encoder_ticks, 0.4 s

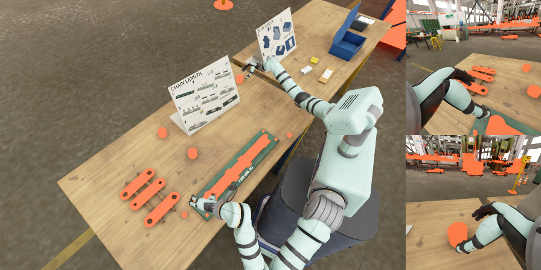R joints 42 46 24 58 60 -69 53, 641 -580 912, 49 41 -77, 64 -77 0, 67, tips 13 0 105, 18 79 105, 3 79 105. L joints 18 60 25 129 92 -103 109, 471 351 1050, 36 -53 -77, -82 -57 0, 67, tips 13 0 105, 18 -79 106, 3 -79 106. Torso joints 209. Base. Camera 318 645 1916, 27 -52 -81, -89 -47 0
2524,2577,2324,2710,2733,1262,2648,67,13,0,105,18,79,105,3,79,105,2249,2732,2332,3520,3092,872,3288,67,13,0,105,18,-79,106,3,-79,106,209,0,0,2048

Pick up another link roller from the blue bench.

2545,2544,2297,2656,2690,1337,2617,67,13,-1,105,17,79,105,3,80,105,2248,2732,2333,3520,3093,872,3289,67,13,0,105,18,-79,106,3,-79,106,209,0,0,2048
